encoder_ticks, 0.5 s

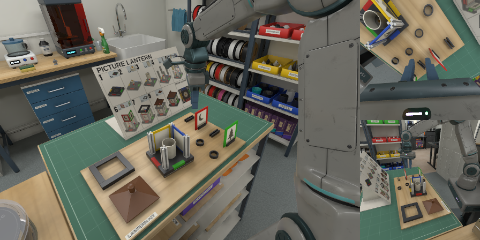R joints 28 22 28 96 -11 64 -65, 555 -50 161, 0 0 -100, 93 -36 0, 24. Torso joints 434. Camera 49 236 492, 75 -34 -57, -43 -90 -2
2362,2303,2370,3143,1919,2779,1306,24,434

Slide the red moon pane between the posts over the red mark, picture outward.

2440,2424,2426,3061,1831,2769,860,24,435
